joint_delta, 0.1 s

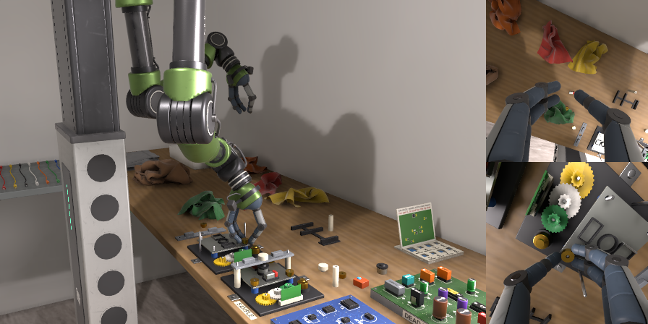R joints -53 -22 94 -38 -85 -68, 248 -109 842, -1 1 -100, -62 78 1, 14, tips 0 -17 144, 12 15 145, -12 13 145. L joints 22 -2 126 45 -106 99, 467 289 1141, 27 5 -96, 29 -96 3, 20, tips 0 20 146, 12 -18 147, -12 -18 147. Torso joints 826. Base. Camera -327 -1188 1330, 46 86 -22, 88 -47 -2

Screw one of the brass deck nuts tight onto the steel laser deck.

R500444533450730268498t500502500i500499500m500500500 L500500499500500500499t500500500i500500500m500500500 B500500500
